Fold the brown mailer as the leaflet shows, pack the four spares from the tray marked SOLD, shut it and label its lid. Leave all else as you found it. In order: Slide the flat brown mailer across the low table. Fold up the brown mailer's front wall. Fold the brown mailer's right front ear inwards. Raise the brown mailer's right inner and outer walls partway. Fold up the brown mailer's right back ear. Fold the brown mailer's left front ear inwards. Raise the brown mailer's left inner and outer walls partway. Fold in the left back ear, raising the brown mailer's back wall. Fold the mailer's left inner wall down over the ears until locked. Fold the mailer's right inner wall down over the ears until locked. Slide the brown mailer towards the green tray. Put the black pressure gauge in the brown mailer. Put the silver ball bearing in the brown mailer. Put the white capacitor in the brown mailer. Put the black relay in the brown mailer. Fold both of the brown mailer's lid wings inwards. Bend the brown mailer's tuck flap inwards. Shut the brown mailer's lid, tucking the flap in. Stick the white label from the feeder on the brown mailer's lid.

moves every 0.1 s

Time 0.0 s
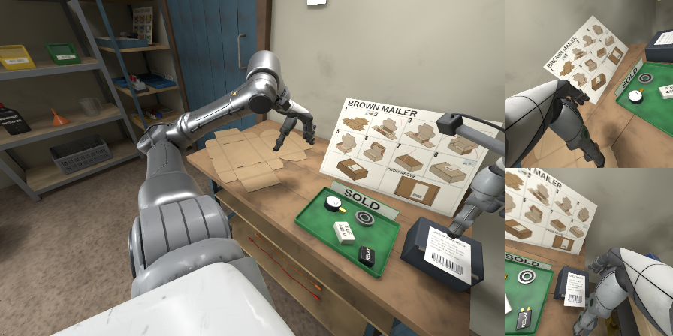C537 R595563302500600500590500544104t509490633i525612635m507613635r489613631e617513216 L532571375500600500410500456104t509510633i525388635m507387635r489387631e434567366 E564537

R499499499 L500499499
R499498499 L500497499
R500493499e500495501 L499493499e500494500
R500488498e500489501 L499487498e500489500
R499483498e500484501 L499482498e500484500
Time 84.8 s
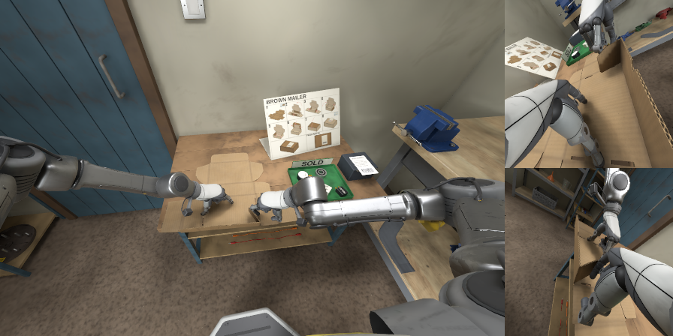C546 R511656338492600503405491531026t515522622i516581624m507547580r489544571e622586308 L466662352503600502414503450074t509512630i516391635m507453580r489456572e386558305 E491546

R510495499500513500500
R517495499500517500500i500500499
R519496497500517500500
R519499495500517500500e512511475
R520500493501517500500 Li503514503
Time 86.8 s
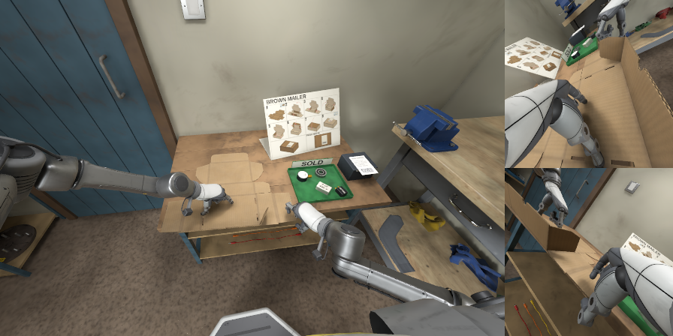C545 R539664342477591535450458575026t515521622i517580623m507547580r489544571e630615251 L465662352502600502414503450074t509512630i516391635m507453580r489456572e385558306 E491546

R491506521
R493491515500497500500
R496481505499494500500t500501500i500499500
R495476499498490499500t500500501
R493474498497485498500t500503500i500497500m500500499r500500499
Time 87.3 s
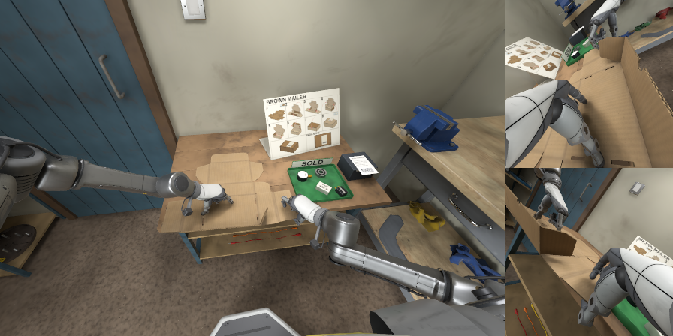C545 R535659347474591532443459571026t515521622i517579623m507547580r489544571e632609263 L465662352502600502414503450074t509512630i516391635m507453580r489456572e385558306 E491546

R489470499497483497500t500507499i501494499m500500496r500500497
R486467500498482498500t500506499i500495499
R482466499498481498500t500506499i501495499m500500497r500500497
R478469498498482498500t500502500i500500499m500500497r500500497
R476473498498483498500t500503499i500499499m500500497r500500497
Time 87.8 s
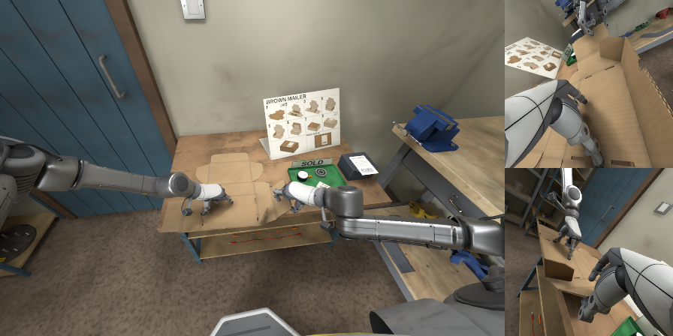C545 R527643346470593520421464550018t516526622i518573622m507547575r489544567e638583288 L465662352502600502414503450074t509512630i516391635m507453580r489456572e385558305 E491546

R474477498498483498500t500501499i500501500m500500497r500501497
R473482497498483498500t500503499i500499500m500500497r500501497
R473486497499484498500t499500500i500501501m500500497r500501497
R475490497499485498500t499502500i500499500m500500497r500501497
R476494497499485498500t499503500m500501497r500501497
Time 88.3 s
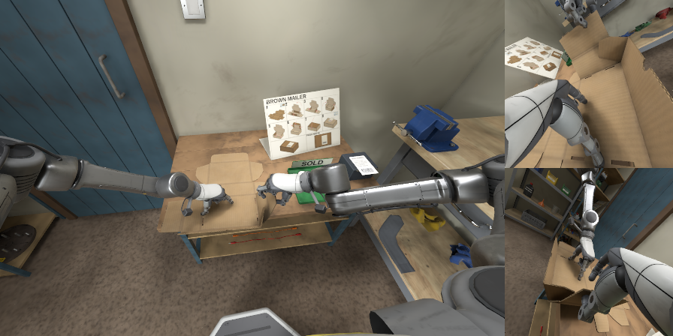C546 R513635343469595509409468524018t516526621i518573622m507547570r489545562e630564309 L465662352502600502414503450074t509512630i516391635m507453580r489456572e385558305 E491546

R476496497499487497500t501507499i501494499r500501498
R475497498498490495500t500507499i501494499m500501498
R475500498498493493500t500507499i501495499m500501499
R474501498499495491500t500506499i500496499e462475532
R473503497499497489500t500506500i500496500e455476533
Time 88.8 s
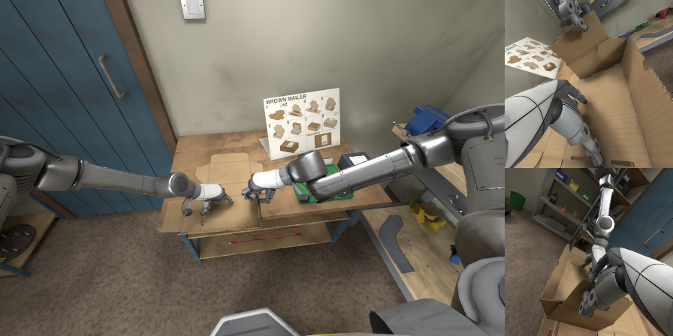C546 R501634342478598502403478508008t517533621i519566621m507549568r489546560e612551327 L465662352502600502414503450074t509512630i516391635m507453580r489456572e385558305 E491546

R471506497499499487500t500504500i500498501
R473508498499500488500t500502500m500499502r500500501
R477508498499500490500t500502500i500499501m500499503r500499502
R486505499t500503500m500499503r500499503
Ri500498500
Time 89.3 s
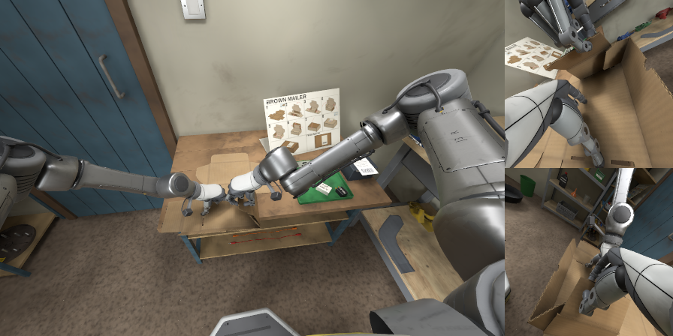C546 R490638340497600500400497507005t517535621i519564622m507548570r489545562e591543338 L466662352503600502414503450074t509512630i516391635m507453580r489456572e386558305 E491546

R509494500501501504500t500504499m500500501
R521488501501500508500
R530488502501500509500t499500500i500501500
R534490503501500509500i500501500r500500499
R536494503500502506500t500498500
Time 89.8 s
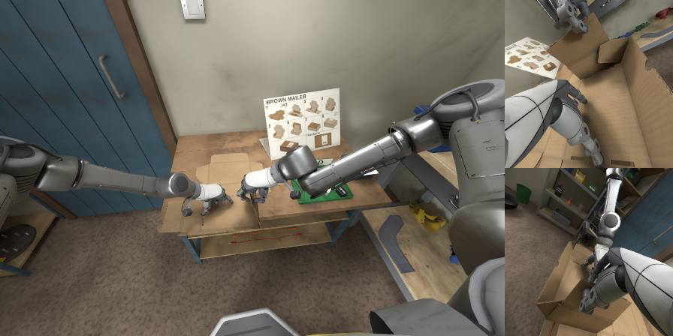C546 R501633342484599502402484508004t517536621i519564622m507548571r489545563e609545329 L466662352502600502414503450074t509512630i516391635m507453580r489456572e385558305 E491546

R536497505499504502500t500499500m500500499
R537493512499504498500t500499500i500501500
R534489520498503497500t500497500i500503500
R521493534496500499500t499494500i499507500m500500501r500500501
R507500547495498501500t498490501i498511501m500499505r500499504
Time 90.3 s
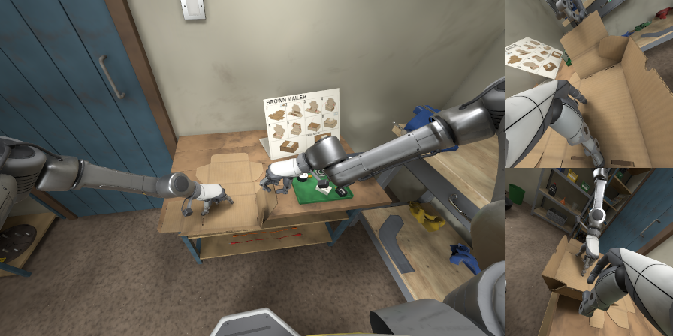C545 R518630351484599499402484513009t517532621i519567622m507548570r489545563e615531324 L465662352502600502414503450074t509512630i516391635m507453580r489456572e385558306 E491546

R500502553495497502500t498489501i498513501m500500506r500499506
R499503552495496503500m500500506r500499506e456493525
R498505551496496503500m500500505r500499504e464513522
R498512546496497503500r500499503e472530519
R497528529497498501500m500500502e485546513
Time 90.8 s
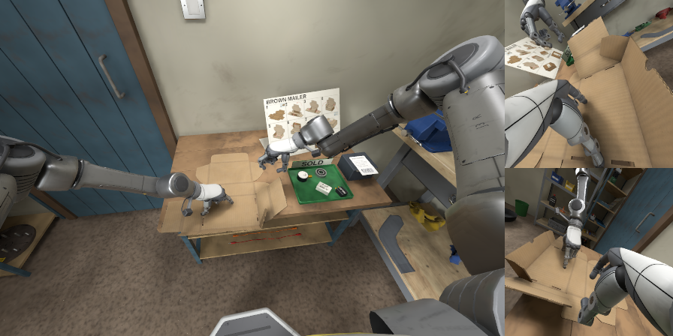C546 R518633378479597489402479508026t515521622i517580623m507547579r489543570e594531336 L466662352502600502414503450074t509512630i516391635m507453580r489456572e386558305 E491546

R495543513e495554507
R495549503
R494547500
R496529499
R498510499
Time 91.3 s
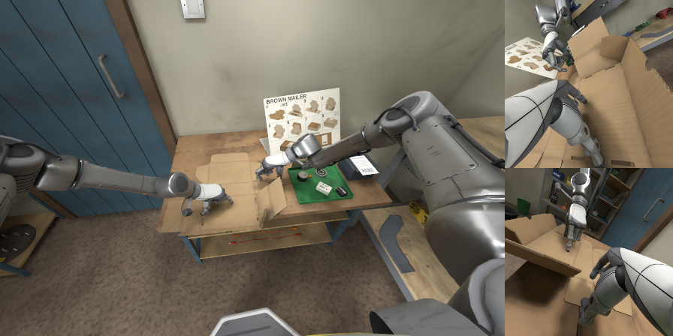C546 R516655381479597487402480507026t515521622i517580623m507547580r489543571e590554338 L466662351503600502414503450074t509512630i516391635m507453580r489456572e386557305 E491546

hold
hold
R499510500
R498520500
R498520500
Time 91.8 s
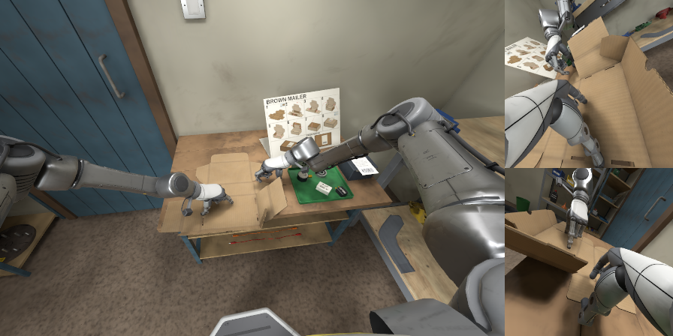C546 R515659381479597487402480508026t515521622i517580623m507547580r489543571e589558338 L466662352502600502414503450074t509512630i516391635m507453580r489456572e386557305 E491546

R498513500
R497507499
R494502499
R492500499
R492500499
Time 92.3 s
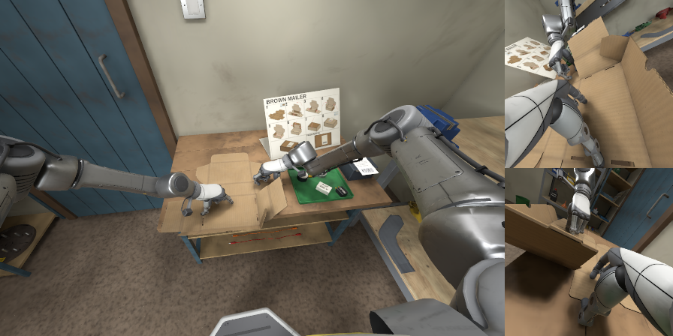C546 R513663381479597488402480508027t515520622i517580623m507547580r489543571e587561338 L466662352502600502414503450074t509512630i516391635m507453580r489456572e386557305 E491546

R494500499
R496501499500500501500
R498500499t501505500
R499498500
R499496500t501506499
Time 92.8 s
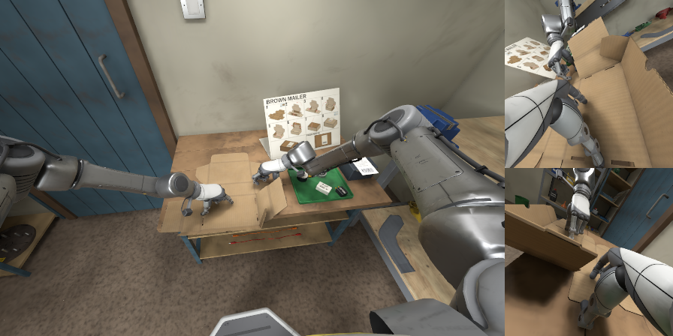C546 R512663381479597488402479508030t514518622i517580623m507547580r489543571e587561338 L465662352502600502414503450074t509512630i516391635m507453580r489456572e385558305 E491546

R498494499t501507499
R497491499
R496489499t501507499
R494487499t501508499
R491485499
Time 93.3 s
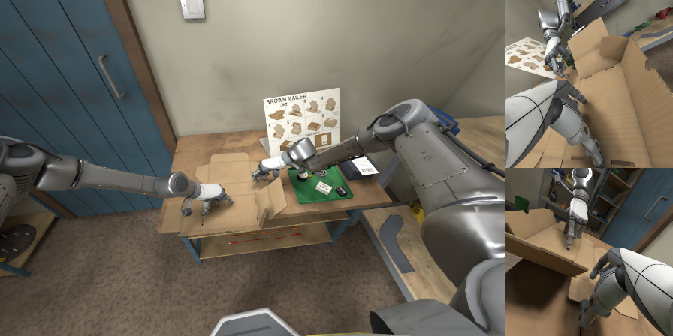C546 R512658381479597488402479508029t514518622i517580623m507547580r489543571e588557338 L465662351503600502414503450074t509512630i516391635m507453580r489456572e385558305 E491546

R489484499t502509499
R486485498t502510499
R483486498
R480487498t502511499
R478490497t502511499
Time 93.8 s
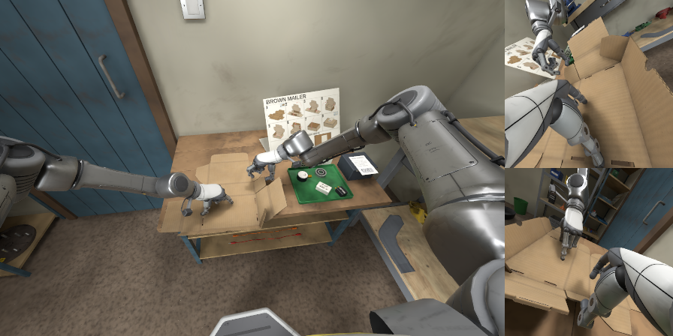C546 R506649381479597488402480508028t515520621i517580623m507547580r489543571e586550340 L465662352502600502414503450074t509512630i516391635m507453580r489456572e385558305 E491546

R478494497t502510500
R479498498
R479499498t500500502
R480501498t499497503
R482502498t499495502
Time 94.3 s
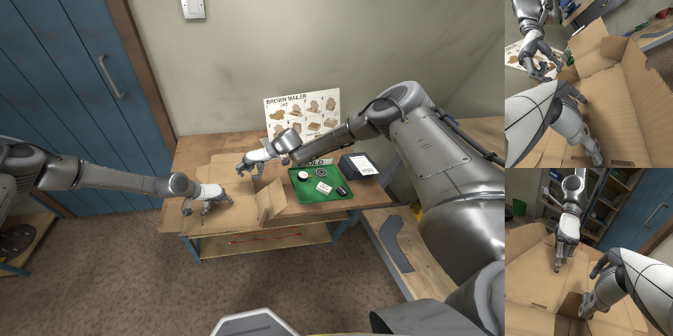C546 R495646380479597488402479508017t516530621i517580623m507547580r489543571e581550341 L466662352502600502414503450074t509512630i516391635m507453580r489456572e386558305 E491546

R485506498502498503500t499494502
R487509498504495506500t499493502
R491511498506495507500t499492502
R493511498506496507500t499492501
R495508498504497504500
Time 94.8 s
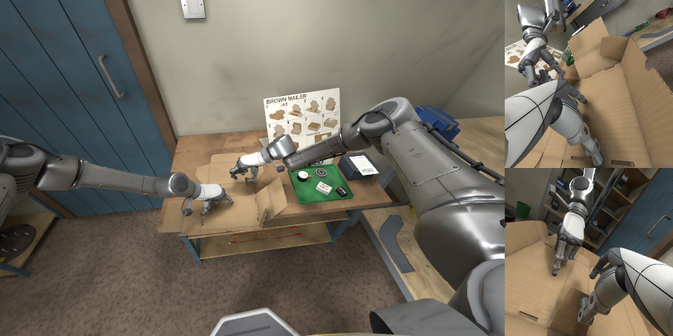C546 R488650379470595493405470499026t515521623i517580623m507547580r489543571e580559340 L466662351502600502414503450074t509512630i516391635m507453580r489456572e386557305 E491546

R499504499502499501500
R512493501503502496500
R525483501505505492500
R529475498503506490500t500501499
R525472492500505489500t501502499
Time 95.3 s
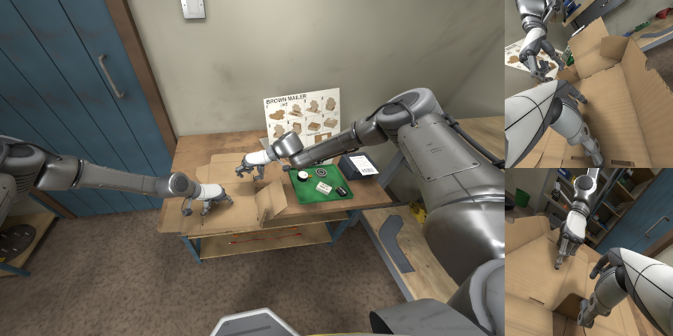C546 R497645379479598501402479502029t514519623i517580623m507547580r489543571e587550339 L465662351502600502414503450074t509512630i516391635m507453580r489456572e385557305 E491546

R517469485499504490500
R511468479499505492500t500502500
R509468476499505493500t500501500
R508469477499504494500
R504481486499502496500
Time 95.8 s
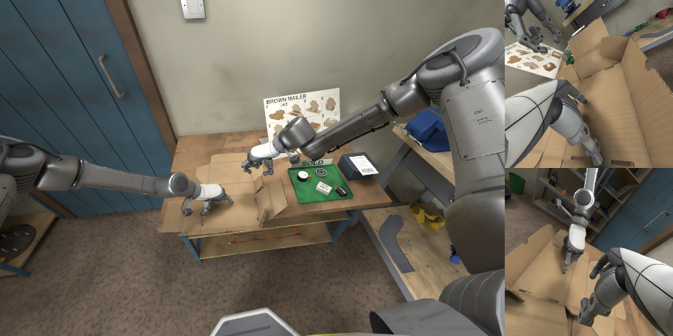C546 R505628368493600502401493511026t515521622i517580623m507547580r489543571e592525335 L466662352502600502414503450074t509512630i516391635m507453580r489456572e385558305 E491546

R501494496
hold
hold
Ri500501500
Rt499495504i500510502m499501506r500500501
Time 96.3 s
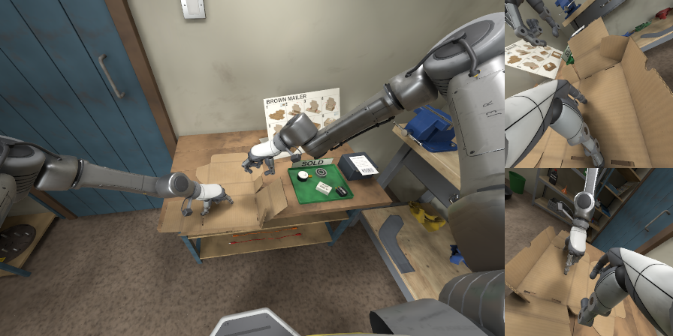C546 R505627367495600501401495512026t515521622i517580623m507547580r489543571e592522335 L466662352502600502414503450074t509512630i516391635m507453580r489456572e386558305 E491546

Rt496479510i501530502m498513524r499503516
Rt493461506i504541497m498548540r498529544
Rt493451492i506549487m500577531r497576544
Rt495461484i507534486m502580507r500591520
Rr502567496
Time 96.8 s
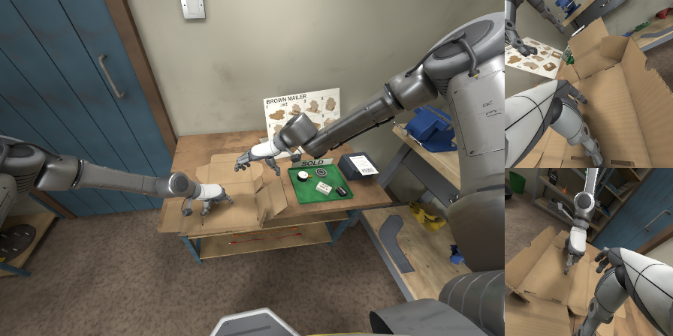C546 R505627367495600501401495512104t507477626i522637615m506620622r486610622e592522335 L466662352502600502414503450074t509512630i516391635m507453580r489456572e386558305 E491546

Rm501522491
Rt499487490r501512493
Rt500497496
Rt500499498m500501499
R499500499t500500499i500499502m500498502r500497502
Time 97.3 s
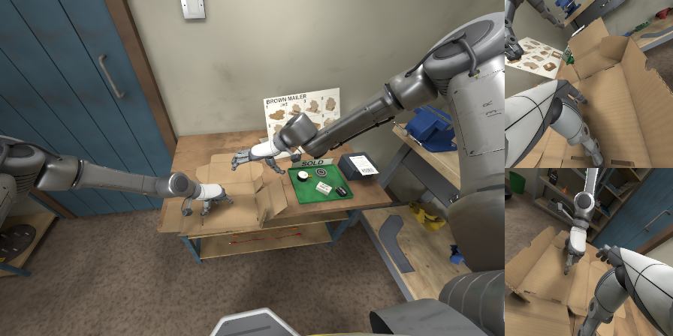C546 R505627367495600501401495512104t506461615i525642612m507642613r489643609e592522335 L466662352502600502414503450074t509512630i516391635m507453580r489456572e386558305 E491546

R497502496t500504502i500495505m500495505r500493506
R494504493500501499500t501507505i500492508m500491508r500490509
R493505491t501508508i500490509m500490509r500489510
R493505491500501499500t501511509i500489510m500489510r500489509 Lt500502500i503512503
R494505492t501511507i500489509m500489509r500489508 L497511495t500503500
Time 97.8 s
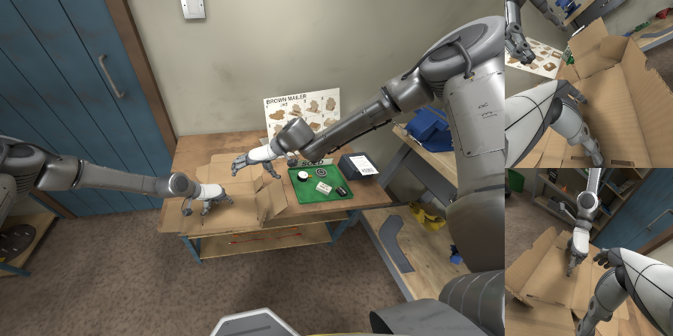C546 R503629364496600501401496513104t507471623i525631622m507631624r489630621e591524336 L466662352502600502414503450074t509512630i516391635m507453580r489456572e386557305 E491546

R494505491499501499500t501511505i500488508m500489508r500489508 L497508495
R494505491i500489507m500489507r500489507 L497499496
R493504491500501499500i500489506m500489506r500489506 L496487495t500498502i501511503
R493503490t500502500i500489505m500489504r500494503 L493470492t501492503i499507501
R494503490t500503501i500495503m500494502r500495501 L489457489t502488502i498502498
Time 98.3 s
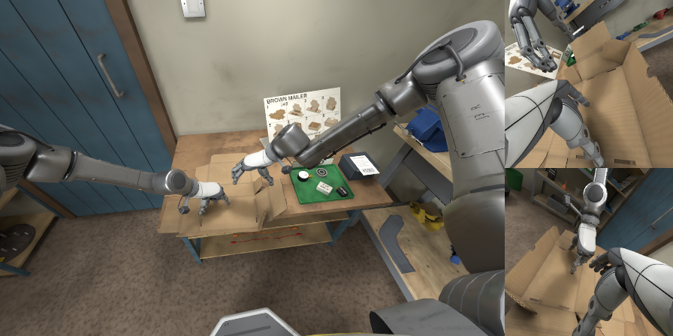C546 R500631359498600500401498515104t508482629i525615633m507615634r489614631e590525335 L464658349501600500413501450069t509512632i518400638m507453580r489456572e385548304 E491546

R495504490500501499500t501506504i500497502m500496501r500496500 L484456484500499501500t502488501i499503498
R494504490t501508504i500497501m500498500 L480461479500497500500i499505498
R493505491t501506503 L476472471500494499500t501494499i500507495
R494505491500501499500t501506502 L472483465500491498500t501493499i500509492
R495505490t500503501i501504499m500499500 L471490461501490498500t502491496i500509490e481478476
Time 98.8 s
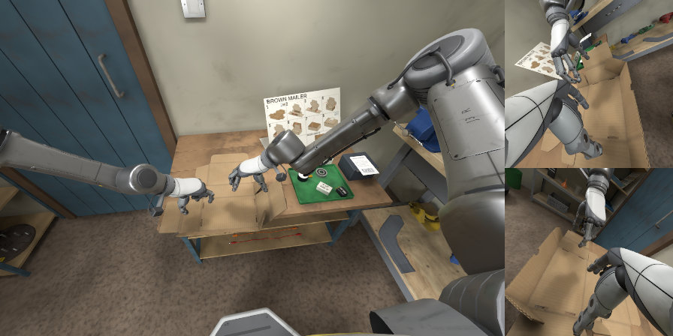C546 R497634354499600500401499516099t509491633i524604637m506609635r489610631e587528337 L452638336502600502418502443047t511495634i517411631m507453580r489456572e376527294 E491546

R494507490t500507501i500503499m500498500 L471495460501490498500t502490492i500509492e483483477
R490520487t500501500i501505498m500501500 L474504460501491498500t503490490i500504496e478499475
R486534483t500502500i500503499m500499500 L476513460501492499500t502491493i500499500e472516471
R487540484t500497499i500502499m500501500 L478521461500493499500t500489499i501511497m500500498r500500498e469530467
R490540487 L480526462500493499500t499502502i500502500m500499500r500501500e469539463
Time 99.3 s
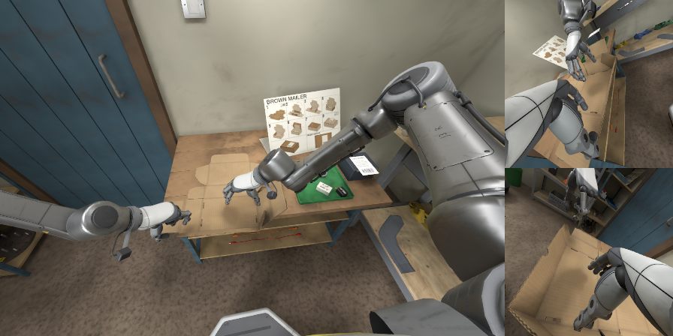C546 R491648347500600499401500516098t509495634i525610635m506608635r489610631e584543340 L438642315504600505429507430027t515480624i517419624m507453580r489456571e363529279 E491546

R494533492501501500500i500499500 L482527462501493499500t500501499m500500501e470542458
R499525496 L483525465501494499500t500501497i499495501m500500501r500500501e475539457
R500517498 L490515477501497499500t500498499i500502499e485524471
R501513499 Lt500490499i502512496m500500497r500499497
R502512500 L501500500t500499499i500499500m500500499r500500499
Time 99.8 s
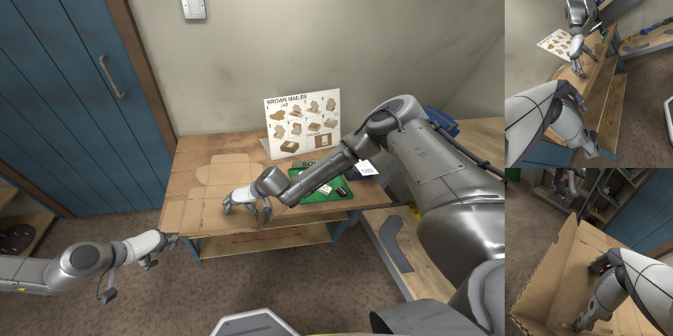C546 R489661345500600500401500517099t509493633i525609635m506608635r489610631e583557340 L432652302506600507435509425024t515478623i517424622m507453580r489456571e353544262 E491546

R502512500 Lm500500501r500500501
R502512500499500499500 Lm500500502
Lm500500501r500500501
Rt500502501
hold
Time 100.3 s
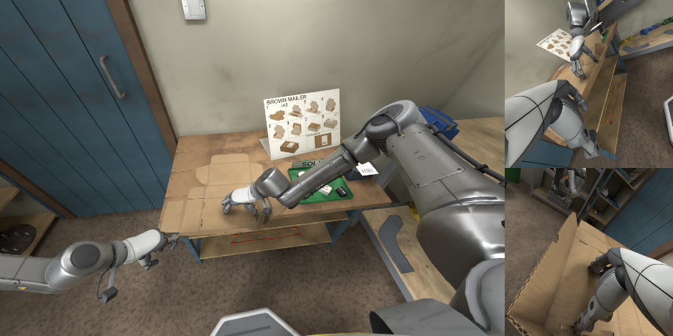C545 R489662346498600501401498517100t509491633i525609635m507607634r489610631e584559340 L431653302506600507435509425027t515479622i517420623m507453580r489456572e353544263 E491546

Rm499504503
Rt500503501
Rm499503503 L501500501
Rt500503501m499505503 L501500502
hold
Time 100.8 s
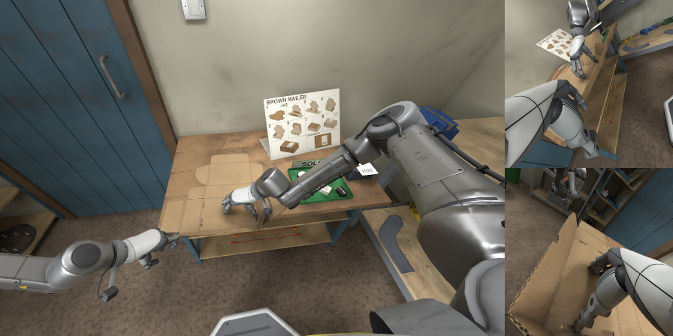C545 R488661346498600501401497517099t509492634i525609635m507607635r489610631e584560340 L431653303506600507435509425027t515479622i517420623m507453580r489456572e352544263 E491546

Rm499506502
hold
Rt500503500m499507502
L500508505500498500500e500510501
Rm498508502e490501503 L499524513500496500500e502526504
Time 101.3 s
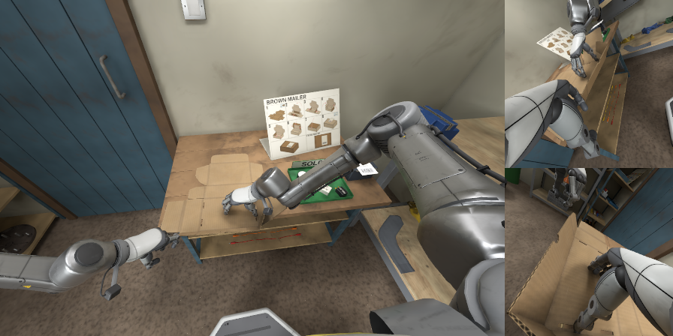C545 R489661346497600501401497517099t509492633i525609635m507607636r489610631e585560340 L431655305506600507436509423027t515479622i517420623m507453580r489456572e352546264 E491546

Rt501504500 L498527521500497500500
Rm498508501 L498515527500500500500
L500500529500504500500
Rm498509501 L503491529500509500500
Rt501505501 L507487529500512500500
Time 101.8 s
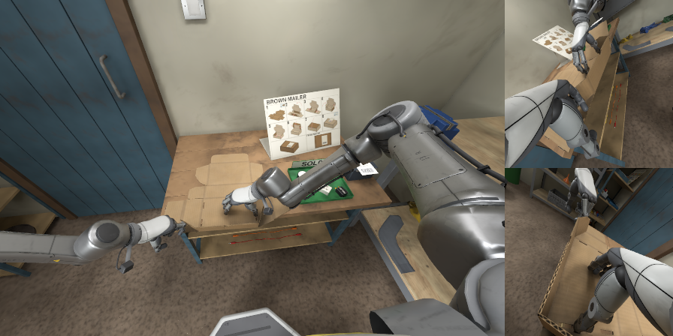C545 R489661346497600501401497517099t509492633i525609635m507608636r489610631e585559340 L431659319506600506431509429026t515479622i517420623m507453580r489456572e354552268 E491546

Rt501505502 L511486527500514500500
Rm498510500 L517488524500516500500
L523492519500516500500
L528496513500515500500
L530500506500512500500
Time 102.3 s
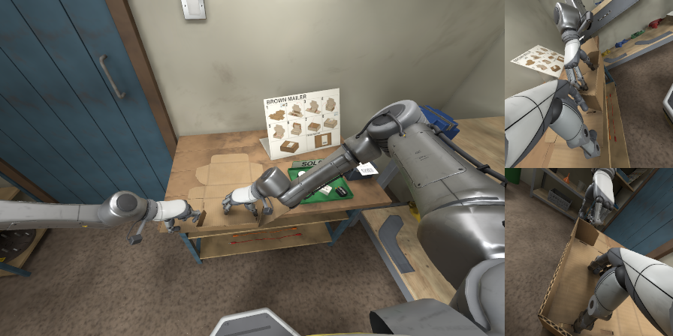C545 R489661346498600501401497517099t509493634i525609635m507608635r489610631e584559340 L443654329508600504413509451026t515479622i517420623m507453580r489456572e359554277 E491546

Rm498511500 L520500502500503500500
L501496499500492500500i500499500
L488494497500486500500
Rm497511500 L483495495500484500500
Re491504502 L481498493500483500500e498481497
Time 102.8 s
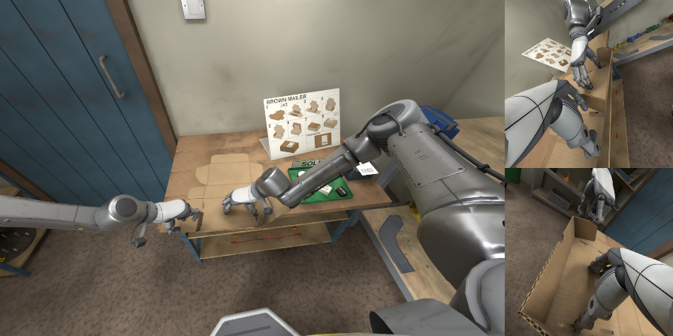C545 R489661346498600501401498516099t509493634i525609635m507608635r489610631e584559340 L441652328507600506424509436027t515479622i517419623m507453580r489456572e361548280 E491546

Rm497512500e495506501 L481500490500483500500e497484498
L480501490501484500500e496492492
Rm498511500 L480502492501484500500e491499486
L480504495504486498500e485514475
Re493506501 L480506499509490495500e480528462
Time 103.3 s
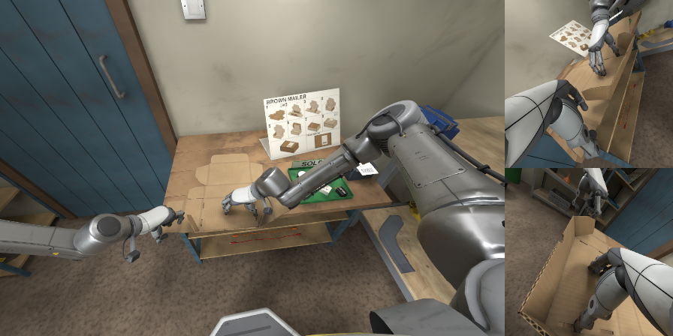C545 R489661346498600501401498516100t509493634i525609635m506611635r489610631e584559340 L430654324507599512446514417027t515479622i517419623m507453580r489456572e356546273 E491546

L480506502512491493500e481531458
Rm499508501 L479506505512491493500e486529462
Ri500499500m500507500 L480506506513492493500e491526469
Rt500507502i500497501m501499501 L480507506513492493500e494523475
Rt500512502i500495501m501495500 L485506504510494494500
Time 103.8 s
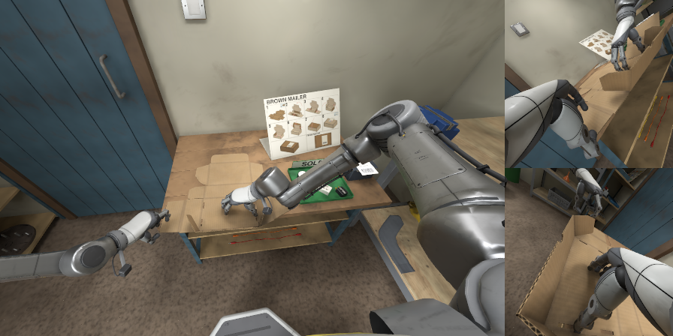C545 R489661346499600501401498517103t509493634i525608636m506616634r489610631e584559340 L419657327516592536462540416027t515479622i517419623m507453580r489456572e350560254 E491546

Rt500513502i500494501m501494501
Rt500514502 L500500501501499500500
Rt500514502
Rt500514502
Rt500514503
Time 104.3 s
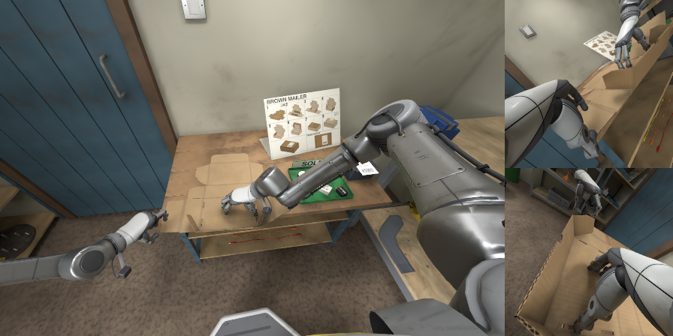C545 R489661346499600501402499517103t509492633i525607635m506616634r489610631e584559340 L418657328516591539464542417027t515479622i517419623m507453580r489456572e350562252 E491546

Rt500514503 L501509502
Rt500514503 L501526507
Rt500514502 L502528514
Rt500514502 L505514521
Rt500514502 L505497519500502500500
